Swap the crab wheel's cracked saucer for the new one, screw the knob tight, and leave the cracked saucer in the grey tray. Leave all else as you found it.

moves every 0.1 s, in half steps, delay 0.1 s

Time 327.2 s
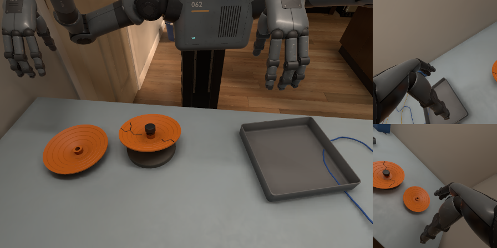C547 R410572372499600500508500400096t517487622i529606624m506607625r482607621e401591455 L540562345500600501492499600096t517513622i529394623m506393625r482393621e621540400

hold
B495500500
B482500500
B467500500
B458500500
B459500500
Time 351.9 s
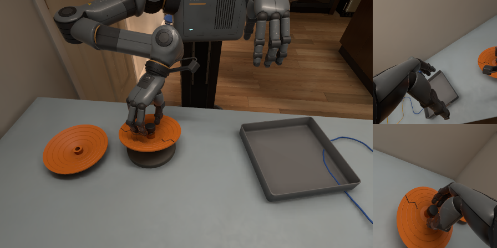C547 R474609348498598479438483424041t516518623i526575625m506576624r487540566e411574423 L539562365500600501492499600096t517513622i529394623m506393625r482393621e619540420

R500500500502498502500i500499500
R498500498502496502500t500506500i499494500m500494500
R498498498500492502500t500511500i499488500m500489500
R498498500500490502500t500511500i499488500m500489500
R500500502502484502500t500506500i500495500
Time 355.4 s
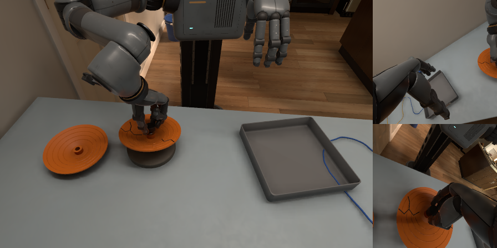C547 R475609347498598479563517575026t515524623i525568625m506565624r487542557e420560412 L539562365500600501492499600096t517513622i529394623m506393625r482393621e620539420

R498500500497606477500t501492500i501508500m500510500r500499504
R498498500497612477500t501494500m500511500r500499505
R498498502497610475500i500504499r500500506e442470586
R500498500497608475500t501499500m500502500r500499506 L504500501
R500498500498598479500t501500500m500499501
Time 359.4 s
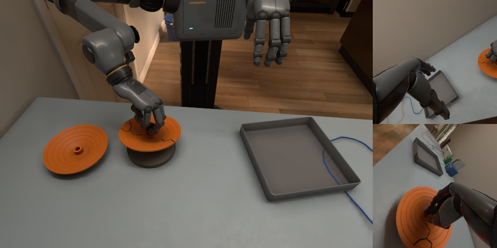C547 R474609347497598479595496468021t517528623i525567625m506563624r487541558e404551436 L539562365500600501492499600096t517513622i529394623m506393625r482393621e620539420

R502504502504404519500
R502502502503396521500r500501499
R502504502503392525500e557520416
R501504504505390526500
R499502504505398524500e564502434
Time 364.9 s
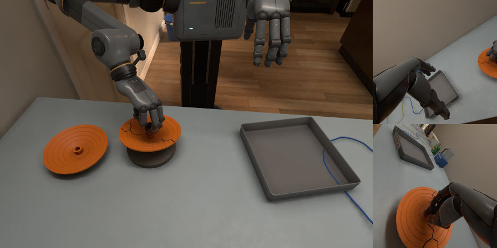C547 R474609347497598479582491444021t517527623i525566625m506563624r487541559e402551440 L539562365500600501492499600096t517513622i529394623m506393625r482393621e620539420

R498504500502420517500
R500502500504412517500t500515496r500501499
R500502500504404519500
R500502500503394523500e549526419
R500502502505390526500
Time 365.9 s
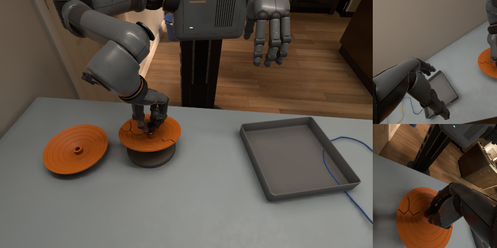C547 R475609348499598480547519586021t515527623i525566625m506563624r487542557e424559409 L539562365500600501492499600096t517513622i529394623m506393625r482393621e620539420

hold
R498502500500500502500
hold
Rt503514496i499490497m500494498r500501499
R498500500500502500500t501507499i500495499m500497499
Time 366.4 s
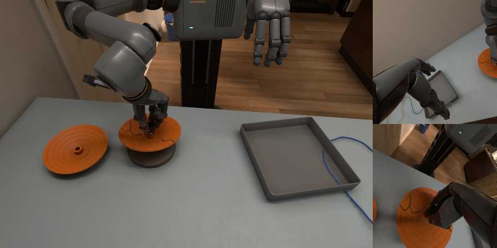C547 R475609348498598479544519588021t515527623i525565625m506563624r486542557e424560409 L539562365500600501492499600096t517513622i529394623m506393625r482393621e620539420

R496498501500504498500t499500500i500501500m500501500r500499500
R496498501499516496500t500499500r500499501e488494510
R498500500499530494500t500499500i500501500m500501500
R498500500498556489500t501498500i500502500m500502500
R498500500498588481500t501497500i500503500m500503500e445492553
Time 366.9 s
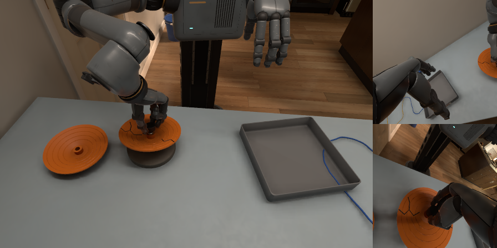C547 R475609348498598479564517575026t515524624i525568626m506566625r487542557e420559412 L539562365500600501492499600096t517513622i529394623m506393625r482393621e620539420

R498500500497606477500t501492500i501510499m500510500r500499504
R498498500497612475500t501494500i501508499m500511500r500499505
R500496500497610475500i500505499m500507500r500499505e445472584
R500498500497606477500t501499500m500501500r500499505
R500498502497598479500i500499500r500500504
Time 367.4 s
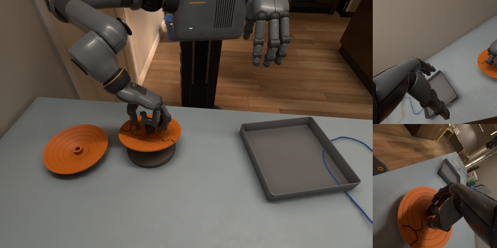C547 R474609347496598480599501486042t516518624i526576624m506577625r487540563e405553432 L538562365500600501492499600096t517513622i529394623m506393625r482393621e620539420

R500498502497584479500r500500503
R502498502498572481500
R503500503498568483500r500500501
R503500503497568485500
R503500503497568485500e494524509
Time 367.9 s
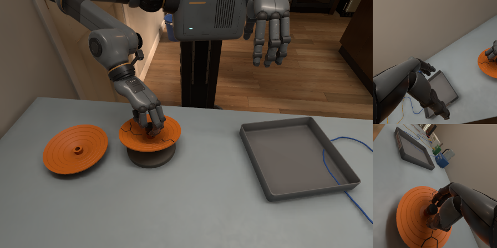C547 R474609347497598480566487426041t517518624i526575625m506576625r487540566e401551442 L539562365500600501492499600096t517513622i529394623m506393625r482393621e620539420

R502498500497572485500e492546500
R500500500498586481500
R500500500497602479500
R502498498497608479500
R502498498497606479500
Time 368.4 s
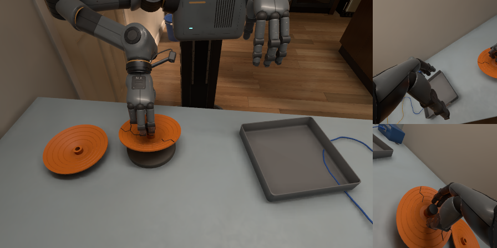C547 R474609348498598480486480403041t517518624i526575625m506576625r487540566e403566435 L538562365500600501492499600096t517513622i529394623m506393625r482393621e620539420

R500498500498590483500e549556427
R502500502499570487500e544530440
R502498500499538494500
hold
hold
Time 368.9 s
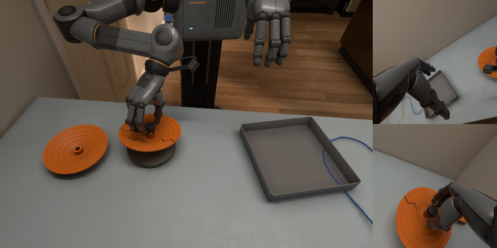C547 R474609348499598479438482424041t517518624i526575625m506576625r487540566e411574423 L539562365500600501492499600096t517513622i529394623m506393625r482393621e620539420

R498500500502500502500m500499500
R500500500502498502500t500506500i499494500m500494500
R502500498502496502500t500512500i499489500m500488500
R502498500502494502500t500512500i499488500m500488500
R500498500500490502500t500510500i500495500m500495500
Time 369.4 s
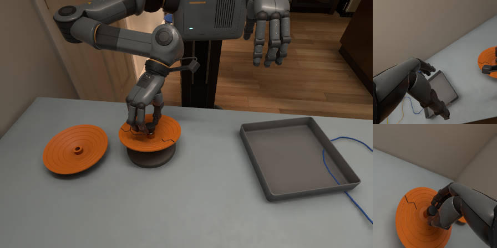C547 R474609348497598480440482422024t516525624i525567625m506565625r487540566e411573423 L539562365500600501492499600096t517513622i529394623m506393625r482393621e620539420

R500500500499484504500t500500499
R500500500501472506500t501506498i500496499m500498499r500500499
R498502498504440511500t501512497i499493498m500495498r500500497
R500500500504408517500t502516496i499491497m500493497
R500500502503392521500m500495498r500500497e456428578
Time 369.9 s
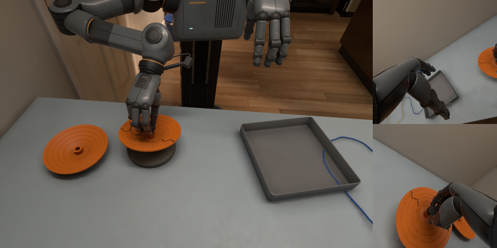C547 R474609347497598481481480404021t517526624i525566625m506563624r487540564e404566433 L539562365500600501492499600096t517513622i529394623m506393625r482393621e620539420

R500502500502392521500t501516496i499490498m500494498r500500497
R500502500502402517500r500500497
R500502500503416515500i499489497r500500497
R500502500503424515500r500500497
R498502500503426515500
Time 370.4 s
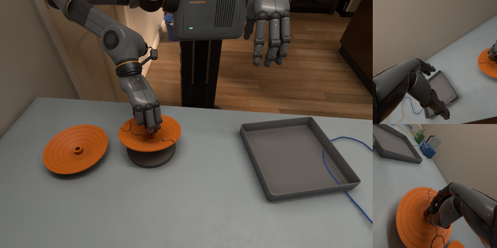C547 R474609347496598480564487424021t517527623i525567625m506563624r487540559e401554442 L539562365500600501492499600096t517513622i529394623m506393625r482393621e620539420

R498502500503426515500r500501498
R498504498503426515500e513500468
R498504498502418517500
R500504500504406519500r500501499
R500504500505398522500
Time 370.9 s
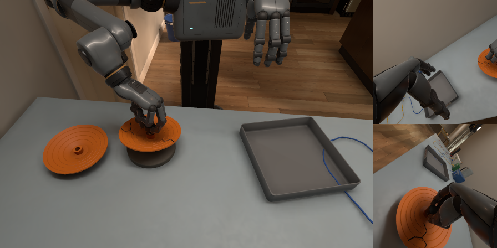C547 R475609347497598479599500488021t517527623i525567625m506563624r487542557e405555432 L539562365500600501492499600096t517513622i529394623m506393625r482393621e620539420

R500504500505392524500
R500502502505390524500e561522417 Le498500500
R500502502505390526500e568508425
R498502502503402523500e564496434
R498502502504420519500
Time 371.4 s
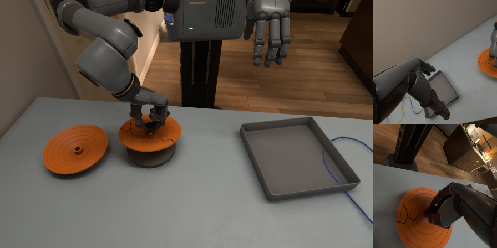C547 R475609347498598479564517575021t516527623i525567625m506563624r487542557e420560412 L539562365500600501492499600096t517513622i529394623m506393625r482393621e620539420

R498502502503450513500
R496502501501480506500
hold
hold
R500500500500500500500
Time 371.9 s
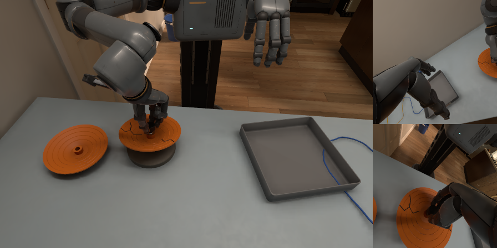C547 R475609348498598480544519588021t516527624i525566625m506563624r487542557e424560409 L539562365500600501492499600096t517513622i529394623m506393625r482393621e620539420

hold
hold
R498500502
R500500500500500500500
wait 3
R498500502500504500500t502512497i499491498m500495498
R496502501500508500500t501505499i500497499m500498499
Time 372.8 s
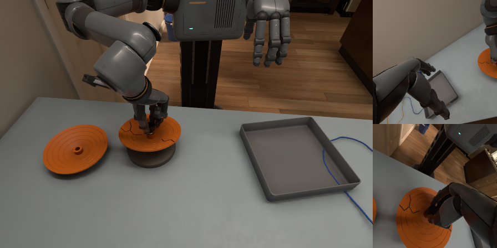C547 R475609348498598480545519587021t516527624i525566625m506563624r487542557e424560409 L539562365500600501492499600096t517513622i529394623m506393625r482393621e620539420

R496502501501522496500t500499500i500501500m500501500
R496502501500540492500t500499500i500501500m500501500
R496502501497568485500t501499500i500502500m500502500
R496502499496596481500t501498500i500503500m500502500e440488558
R498500500497608477500t501495500i500505500m500505500r500500501
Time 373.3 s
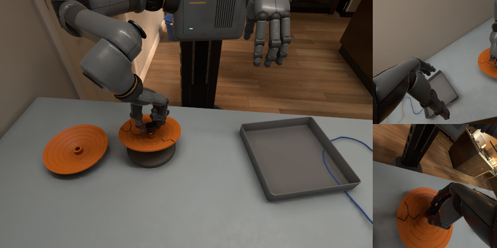C547 R475609347497598480582514555027t516525624i526569625m506567625r487542557e416559417 L539562365500600501492499600096t517513622i529394623m506393625r482393621e620539420

R498498500497612477500t501493500i501507500m500510500r500499505
R498498500497608477500m500510500r500499505
R498498500497606477500i500503500m500505500r500499505
R500500502497594479500t500499500r500499505
R502498502496580481500m500499500r500499504
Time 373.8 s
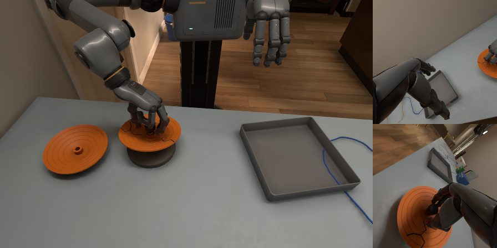C547 R474609347496598481593497463042t517518624i526576625m506577625r487541564e403553436 L538562365500600501492499600096t517513622i529394623m506393625r482393621e620539420

R502498502496572483500m500499500
R502500502497570485500r500500501
R501500504497570485500r500500501
R502500502497570485500
R502500500498580483500
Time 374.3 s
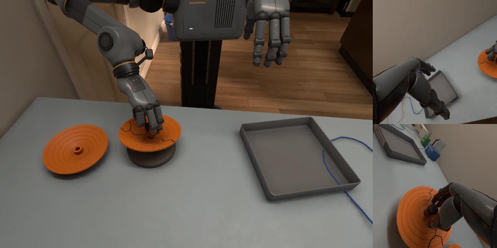C547 R474609348496598480549485414041t517518624i526576625m506576625r487540567e401553442 L539562365500600501492499600096t517513622i529394623m506393625r482393621e620539420

R502500500497596479500
R500498498495608478500
R500498498497610479500e536558422
R502498500498598483500
R502498500497580487500
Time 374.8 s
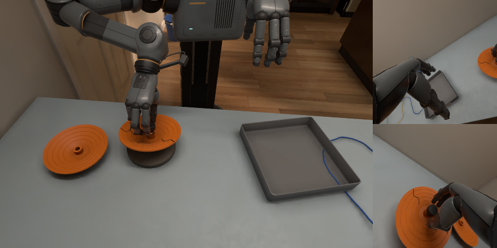C547 R474609348498598480457481412041t517518624i526576625m506576625r487540567e407567427 L539562365500600501492499600096t517513622i529394623m506393625r482393621e620540420

R502498500498550491500
hold
R498500502502504500500
hold
Rt500501500i500498500m500499500
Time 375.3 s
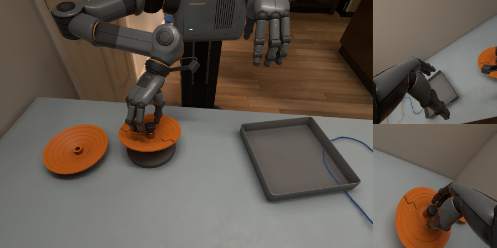C547 R474609348497598480438483424041t517518624i526576625m506576625r487540567e411570422 L538562365500600501492499600096t517513622i529394623m506393625r482393621e620540420

Rt500507500i499492500m500493500
R500498500500496500500t500512500i499487500m500488500
R500498502500494500500t500512500i499488500m500488500
R500500502500492502500t500503500m500494500
R500502500499486504500i500496499m500500499
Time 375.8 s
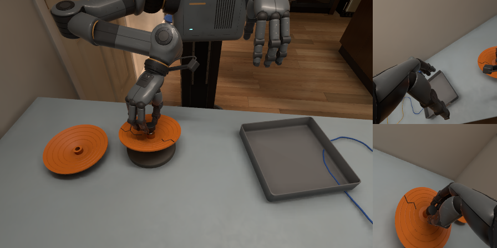C547 R474608348498598479441482421023t517525624i525566626m506563625r487540567e411570423 L539562365500600501492499600096t517513622i529394623m506393625r482393621e620540420

R500502500501476504500t501508498i499493498m500499499r500500499
R500502502502448509500t501515496i499491497m500496498r500500497
R500502500502416517500t501517496i499489497m500494498e456450568
R500502500503396521500t501517496i499487497m500494498r500500497
R500502502503390521500i499487496r500500497
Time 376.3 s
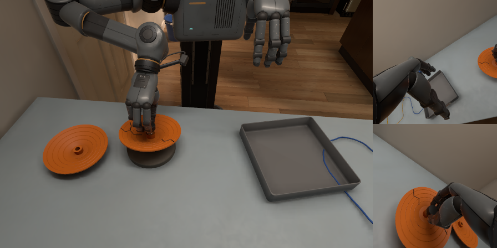C547 R474608347497598480496480402021t516527624i525567626m506562624r487540564e403560436 L538562365500600501492499600096t517513622i529394623m506393625r482393621e620539420

R500502502502400519500i499486496r500500497
R500502502503414515500t502515496r500500497e496456526
R498502502503422515500
R498502500501426515500m500493498r500501497
R498502500501430515500
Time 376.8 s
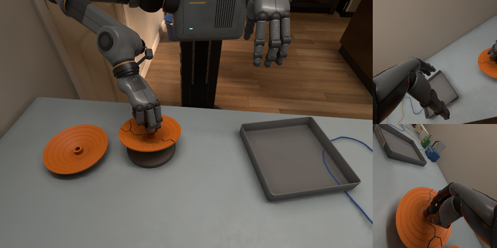C547 R474608347497598479571487431020t516528624i525567626m506563624r487540559e401551442 L539562365500600501492499600096t517513622i529394623m506393625r482393621e620539420

R498502500503430515500
R498502500504424517500r500501499
R500502502504414519500
R500500502504404519500
R499500504505396522500
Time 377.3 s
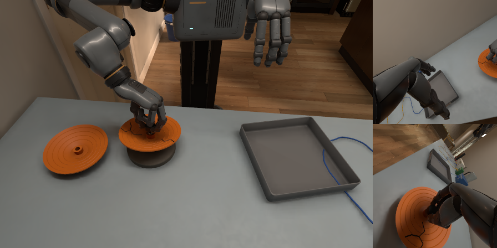C547 R475608347497598478600502498020t517528624i525567626m506562624r487542557e406554430 L539562365500600501492499600096t517513622i529394623m506393625r482393621e620539420

R499500504505392524500e555522416
R499498504505390526500
R497498505505394524500e565504430
R497496503503410521500
R497496503502434517500
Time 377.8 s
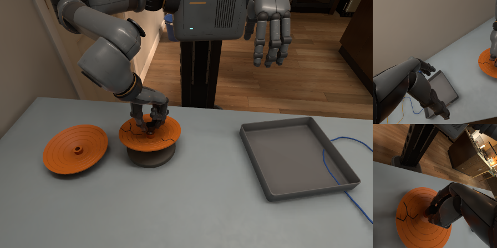C547 R475608348498598480558518580020t516528624i525567626m506562624r487542557e421558411 L539562365500600501492499600096t517513622i529394623m506393625r482393621e620539420

R498496502500466508500
hold
hold
hold
R496500501500504500500t502513497i499488497m500494498r500501499
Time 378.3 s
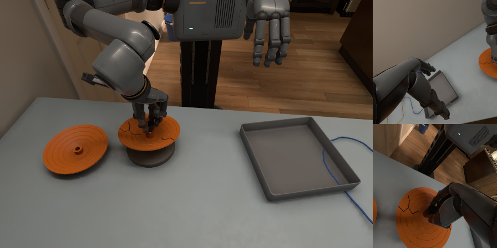C547 R475608348498598480544519588020t516528624i525567626m506562624r487542557e424558409 L539562365500600501492499600096t517513622i529394623m506393625r482393621e620539420

R495502503498508498500t501505499i500495499m500498499
R495502503499522496500t500499500i500501500m500501500r500499500e482494516
R496502501500540492500r500499501
R496502499499570485500t501499500i500502500m500502500
R498502500498598479500t501498500i500502500m500502500e441492561
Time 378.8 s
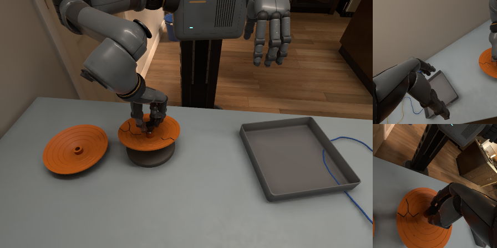C547 R474608348498598479569516570025t515525624i525568626m506565625r487542557e418558414 L539562365500600501492499600096t517513622i529394623m506393625r482393621e620539420

R498500500497610475500t501496500i500505500m500504500
R498500500497612475500t501492500i501509499m500510499r500499504
R498498502497610475500t501494500i501507499m500511499r500498506e451464583
R500498502497606477500i500503499m500507499r500498506
R502498502497594477500m500501501r500500505
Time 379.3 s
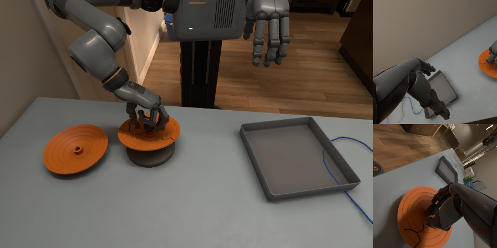C547 R473609348496598480598500479042t517518624i526577625m506577624r487540563e404551434 L538562365500600501492499600096t517513622i529394623m506393625r482393621e620539420

R503498503497578479500i500499500m500498501
R503498503498572481500r500500502
R503498503500568484500r500500501
R503500503500566484500r500500501e490514518
R503500503497566485500e492532507
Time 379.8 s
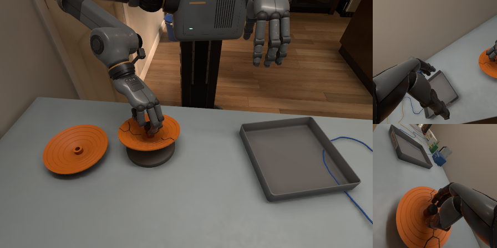C547 R473608348498598481561486422041t517518624i526576625m506575625r487540566e401550443 L539562365500600501492499600096t517513622i529394623m506393625r482393621e620539420

R503500503498578483500e495552493
R502500500498594481500
R500498498497606479500
R500496498497610479500
R502498500496602481500e547564418
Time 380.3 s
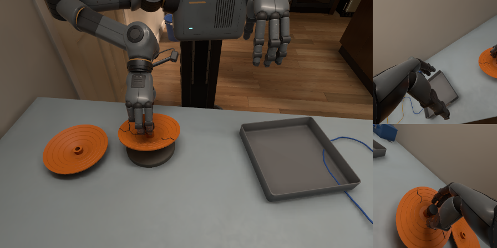C547 R473608348499598480477480405041t517518624i526576625m506575625r487540567e404566434 L538562365500600501492499600096t517513622i529394623m506393625r482393621e620539420

R502500500497582485500e549538427
R502500500500556492500
R502498502501526496500
hold
hold
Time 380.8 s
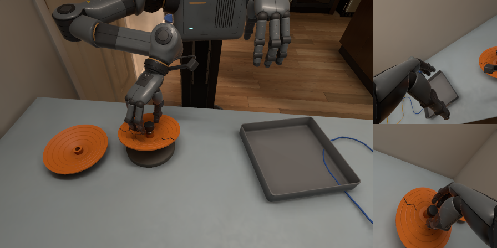C547 R473608349499598479437483424041t517518624i526576625m506575625r487540567e411572423 L539562365500600501492499600096t517513622i529394623m506393625r482393621e620539420

hold
R500500500502496502500t500506500i499494500m500494500
Rt500512500i499489500m500488500
R500500500500494500500t500513500i499487500m500487500
R500500500500490502500t500502499i500498499m500498499
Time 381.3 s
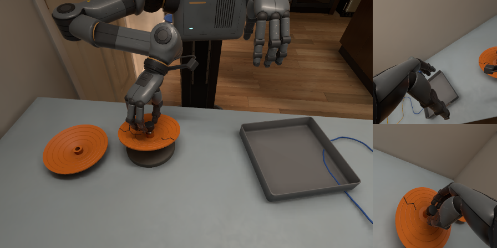C547 R473608349498598479440483422023t517526624i525567625m506565625r487540567e410572424 L539562365500600501492499600096t517513622i529394623m506393625r482393621e620539420

R500500500501482504500t501506498i500497498m500499498r500500499
R500500500501470506500t501512496i500494498m500497497r500500497
R500500500502440511500t501515496i499492498m500494498e464456551
R500500500500410516500r500500497
R500498500502394521500i499491498r500500497
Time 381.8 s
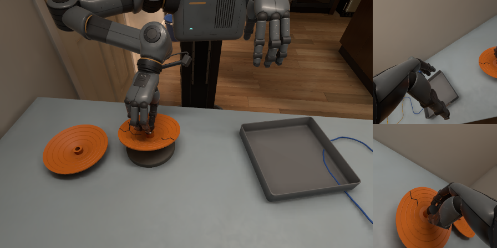C547 R473608348498598480481480404021t517528623i525567624m506564623r487540564e403564434 L539562365500600501492499600096t517513622i529394623m506393625r482393621e620540420

R500498500502392521500r500500497
R500498500502404517500r500500497e489442543
R500498500501418515500m500495498r500500497
R500496500501426513500
R498498500501430513500r500501498
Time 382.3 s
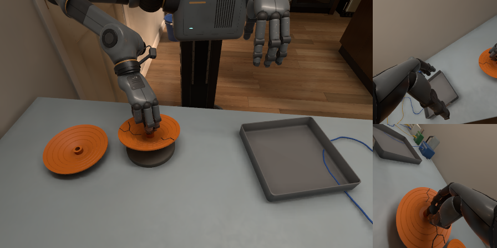C547 R473608348498598480563486423021t516528623i525568625m506564624r487540559e401551443 L539562365500600501492499600096t517513622i529394623m506393625r482393621e620539420

R498498500501430515500
R500498500501432515500
R502496500500450510500r500501499
R502496502501472504500
R502498502502488502500t502511498i499492498m500496499r500501499
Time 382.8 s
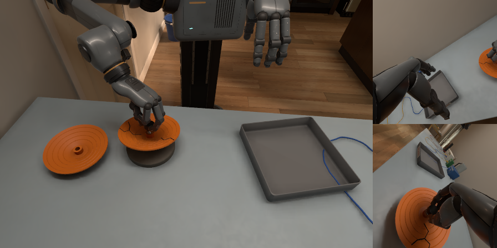C547 R474607348499598479593493463021t516528623i525567625m506564624r487542557e402552438 L539562365500600501492499600096t517513622i529394623m506393625r482393621e620539420

Rt502508498i499493498m500497499r500501499
hold
Rt502509498
hold
Lr500501500
